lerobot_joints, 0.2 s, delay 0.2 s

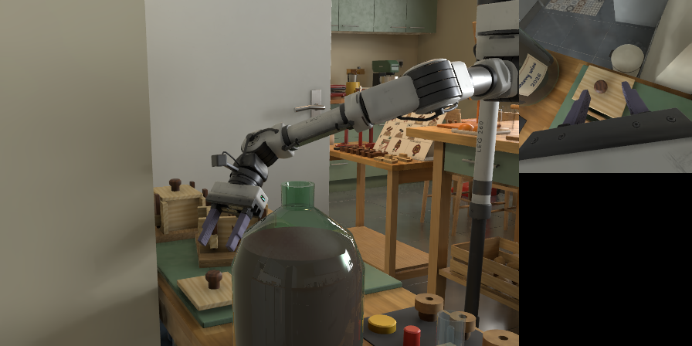R joints -25 91 113 77 132 69 -101, 954 -29 108, 60 37 -71, 53 -85 0, 56. Torso joints 646. Base. Camera 1323 931 432, -43 -89 -18, -90 43 -1
{"j1.pos": -25.4, "j2.pos": 90.7, "j3.pos": 112.5, "j4.pos": 77.1, "j5.pos": 132.2, "j6.pos": 69.4, "j7.pos": -100.7, "grip.pos": 51, "t1.pos": 645.6, "forward.pos": 0.0, "left.pos": 0.0, "turn_left.pos": 0.0}

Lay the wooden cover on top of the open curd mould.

{"j1.pos": -21.5, "j2.pos": 87.1, "j3.pos": 112.5, "j4.pos": 66.8, "j5.pos": 130.8, "j6.pos": 72.4, "j7.pos": -103.7, "grip.pos": 51, "t1.pos": 645.6, "forward.pos": 0.1, "left.pos": 0.0, "turn_left.pos": 0.0}
